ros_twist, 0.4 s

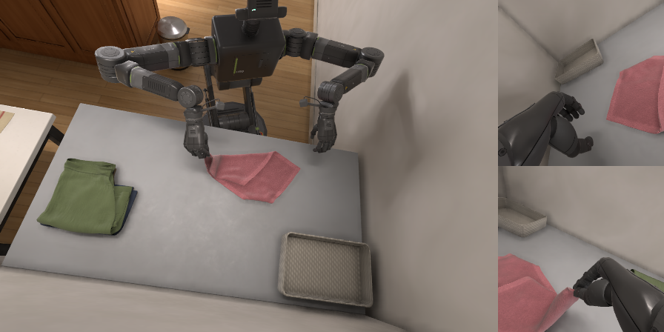R 481 -270 178, 19 24 -95, 92 -38 9, 0, tips 17 44 125, 22 52 126, 8 50 126, -12 47 122, -27 49 110. L 523 177 174, 1 0 -100, -100 8 -1, 45, tips 15 -17 124, 21 -77 125, 4 -77 125, -12 -77 122, -27 -80 109. Base. Camera 873 -311 1039, -33 20 -92, 25 96 12

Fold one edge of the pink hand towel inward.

right_twist: {linear: {x: -0.012, y: -0.054, z: -0.083}, angular: {x: 0.13, y: 0.09, z: 0.00}}
right_gripper: {position: 0.000}
right_thumb: {thumb_x: 0.000, thumb_y: 0.000, thumb_z: 0.000}
right_index: {index_x: 0.000, index_y: 0.000, index_z: 0.000}
right_middle: {middle_x: 0.000, middle_y: 0.000, middle_z: 0.000}
right_ring: {ring_x: 0.000, ring_y: 0.000, ring_z: 0.000}
right_little: {little_x: 0.000, little_y: 0.000, little_z: 0.000}
left_twist: {linear: {x: -0.009, y: -0.052, z: -0.001}, angular: {x: 0.00, y: 0.00, z: -0.08}}
left_gripper: {position: 0.045}
left_thumb: {thumb_x: 0.000, thumb_y: 0.000, thumb_z: 0.000}
left_index: {index_x: 0.000, index_y: 0.000, index_z: 0.000}
left_middle: {middle_x: 0.000, middle_y: 0.000, middle_z: 0.000}
left_ring: {ring_x: 0.000, ring_y: 0.000, ring_z: 0.000}
left_little: {little_x: 0.000, little_y: 0.000, little_z: 0.000}
cmd_vel: {linear: {x: 0.000, y: 0.000}, angular: {z: 0.000}}
